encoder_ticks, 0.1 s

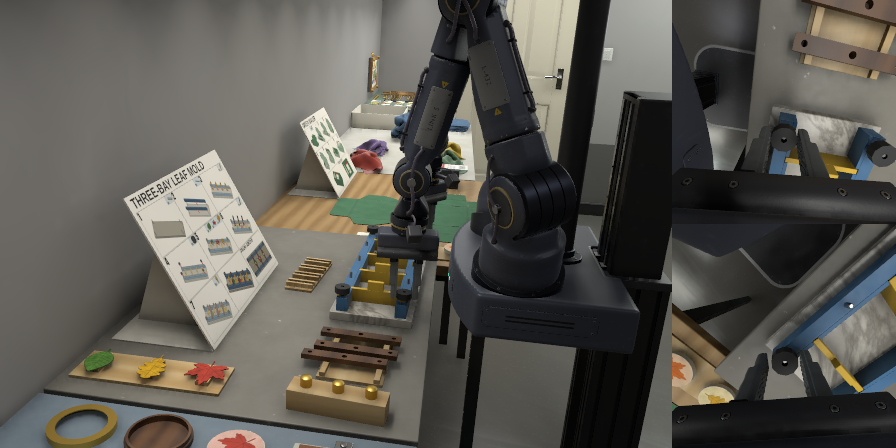R joints 15 18 1 145 -62 22 -96, 251 -256 70, 0 0 -100, 62 78 0, 35. L joints -56 40 -40 142 24 14 93, 260 126 71, 0 0 -100, 100 9 0, 29. Torso joints 590. Base. Camera 191 1263 570, 17 -94 -31, -98 -19 3
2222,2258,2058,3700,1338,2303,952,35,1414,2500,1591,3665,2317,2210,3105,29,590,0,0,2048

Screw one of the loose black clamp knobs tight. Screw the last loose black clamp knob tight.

2233,2261,2069,3697,1341,2306,897,0,1413,2499,1592,3665,2315,2210,3103,0,590,0,0,2048
